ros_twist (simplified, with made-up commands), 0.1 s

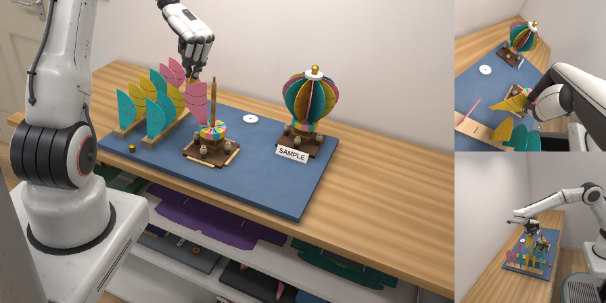R 628 -37 1087, -13 3 -99, -18 -98 -1, 0, tips 21 56 177, 23 74 179, 9 64 90, -14 60 80, -31 59 72. Base. Camera -405 -441 1613, 78 21 -59, 30 -95 5

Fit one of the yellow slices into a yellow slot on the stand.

twist: {linear: {x: -0.043, y: -0.008, z: 0.026}, angular: {x: 0.10, y: -0.04, z: -1.24}}
gripper: {position: 0.000}
thumb: {thumb_x: 0.000, thumb_y: 0.000, thumb_z: 0.000}
index: {index_x: 0.000, index_y: 0.000, index_z: 0.000}
middle: {middle_x: 0.000, middle_y: 0.000, middle_z: 0.000}
ring: {ring_x: 0.000, ring_y: 0.000, ring_z: 0.000}
little: {little_x: 0.000, little_y: 0.000, little_z: 0.000}
cmd_vel: {linear: {x: 0.000, y: 0.000}, angular: {z: 0.00}}
